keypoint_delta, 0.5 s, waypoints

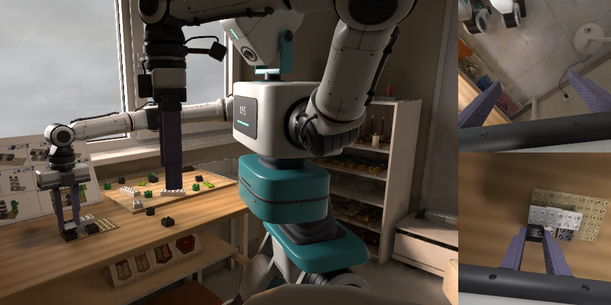R -465 409 893, 0 100 0, 74 0 68, 31. L -100 151 543, 0 100 0, 25 0 -97, 128. Base. Camera 467, 0 22 98, 100 0 0

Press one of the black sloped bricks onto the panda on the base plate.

R498513503522500520478500479 L500500500
